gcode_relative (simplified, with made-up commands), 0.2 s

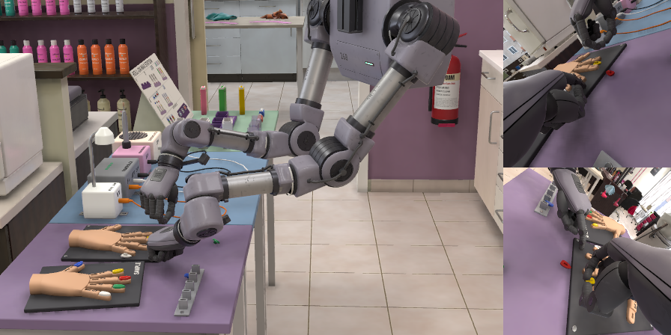R 547 -133 45, 1 2 -100, 75 66 2, 0, tips 16 38 109, 22 55 109, 5 43 74, -11 40 66, -27 37 59. L 582 22 -2, 3 -24 -97, -46 86 -23, 0, tips 27 -83 88, 27 -116 118, 5 -41 64, -11 -37 59, -27 -37 55. Base. Camera 1002 1589 739, -36 -89 -30, -92 38 -2

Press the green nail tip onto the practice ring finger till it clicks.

T2 G91 G1 X2.0 Y-3.3 Z13.0
